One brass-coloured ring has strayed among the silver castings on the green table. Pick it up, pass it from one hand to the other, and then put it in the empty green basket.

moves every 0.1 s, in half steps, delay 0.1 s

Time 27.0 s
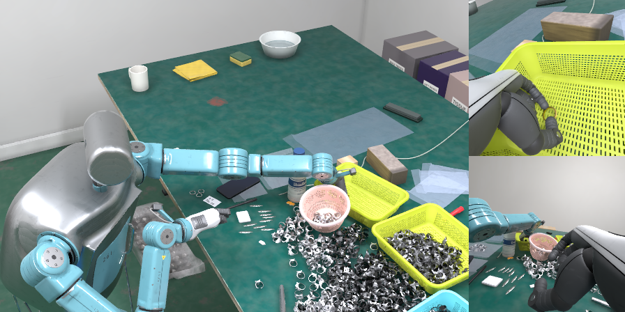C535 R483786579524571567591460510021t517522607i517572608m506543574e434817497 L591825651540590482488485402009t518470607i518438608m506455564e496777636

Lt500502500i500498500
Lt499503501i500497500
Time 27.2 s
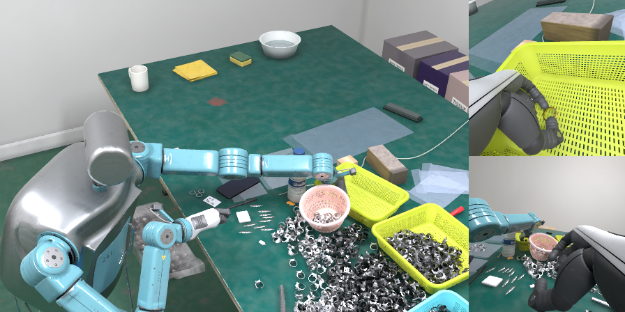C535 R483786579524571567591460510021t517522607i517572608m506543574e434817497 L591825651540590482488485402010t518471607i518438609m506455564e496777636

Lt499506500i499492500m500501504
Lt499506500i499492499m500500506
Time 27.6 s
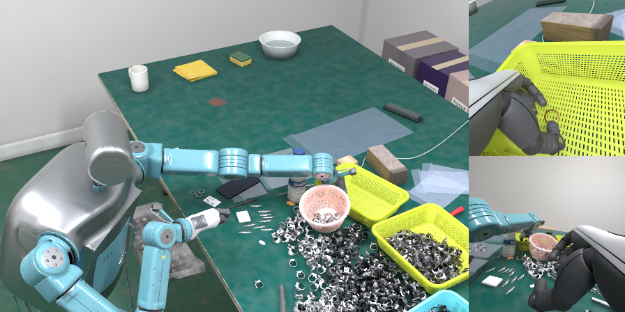C535 R483786579524571567591460510021t517522607i517572608m506543574e434817497 L591825651540590482488485402020t517477607i517430608m506456569e496776636

Lm500501504
L500494498
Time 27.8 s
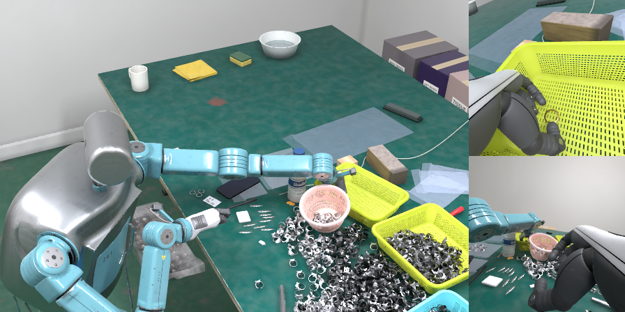C535 R483786579524571567591460510021t517522607i517572608m506543574e434817497 L591825651540590482488485402021t517478607i517428608m506456572e496777636

L500480496
L497456490498502500500
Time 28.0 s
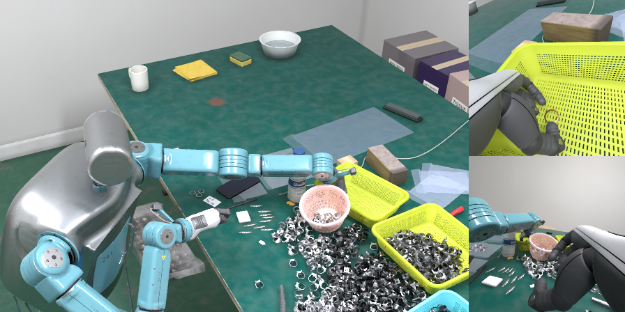C535 R483786579524571567591460510021t517522607i517572608m506543574e434817497 L592824651540590482488485402020t516478606i517428608m506457574e496777636

L494428483494504499500
L487410473488504499500
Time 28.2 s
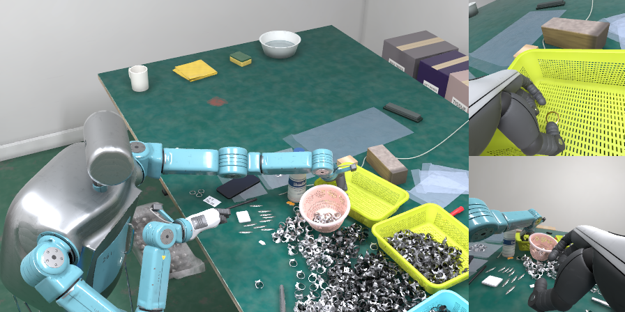C535 R483786579524571567591460510021t517522607i517572608m506543574e434817497 L591818650539590480487484402020t516478606i517428608m506457574e496777638

L482402466484506500500
L477404459480510498500e498482531
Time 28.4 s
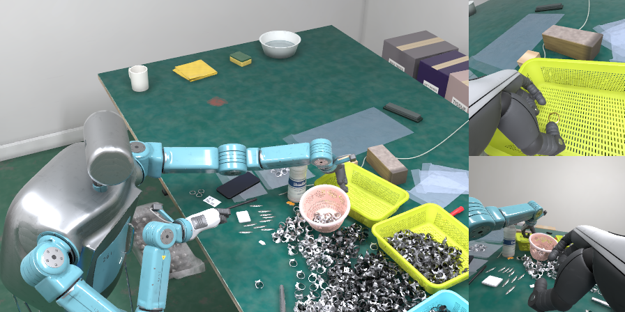C535 R483786579524571567591460510021t517522607i517572608m506543574e434817497 L590809646540589476486480403020t516478606i517428608m506457574e495776641

L470410453478510499500
L473434461482508500500
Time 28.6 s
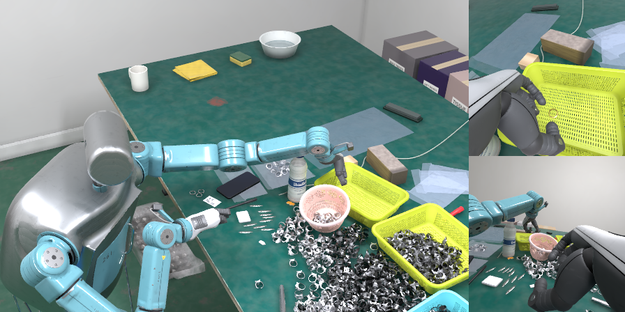C535 R483786579523571567591460510021t517522607i517572608m506543574e434817497 L587798642539586468482473405020t516478606i517428608m506457574e495775644

L485466478
L497492494
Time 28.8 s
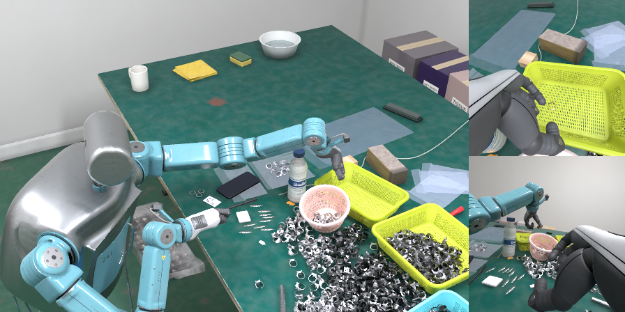C535 R483786579524570567591460510021t517522607i517572608m506543574e434817497 L584792638539584462480468408020t516478606i517428608m506457574e495773646

hold
hold
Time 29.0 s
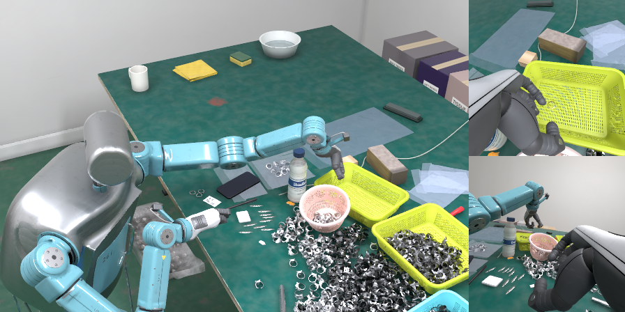C535 R483786579524571567591460510021t517522607i517572608m506543574e434817497 L584792637538584462480467408020t516478606i517428608m506457574e495773646

hold
hold
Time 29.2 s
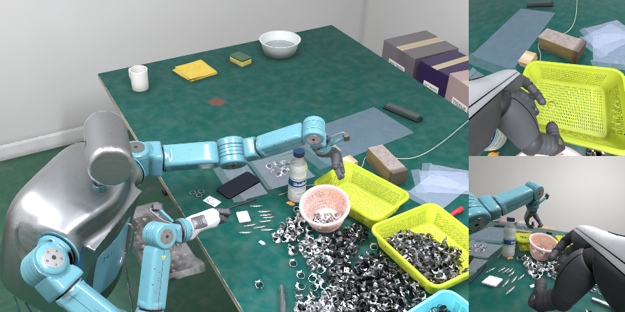C535 R483786579524571567591460510021t517522607i517572608m506543574e434817497 L584792637538584462480467408020t516478606i517428608m506457574e495773646

hold
hold
